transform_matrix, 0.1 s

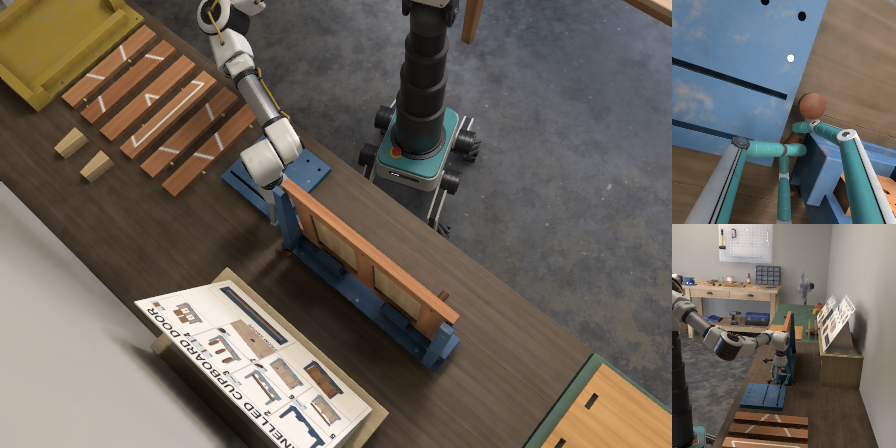R 571 -187 814, -1 9 -100, 53 85 7, 34, tips 0 28 181, 17 9 201, -20 12 201. Base. Camera 1041 252 2255, -31 -20 -93, -37 93 -8
matrix: -0.849 0.528 -0.006 0.571 0.525 0.847 0.087 -0.187 0.051 0.071 -0.996 0.814; gripper: 0.034; thumb: 0.000 0.028 0.181; index: 0.017 0.009 0.201; middle: -0.020 0.012 0.201
base: 0.000 0.000 0.000

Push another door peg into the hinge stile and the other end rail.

matrix: -0.849 0.528 -0.008 0.571 0.525 0.847 0.087 -0.188 0.053 0.069 -0.996 0.813; gripper: 0.018; index: 0.011 0.007 0.200; middle: -0.017 0.009 0.202
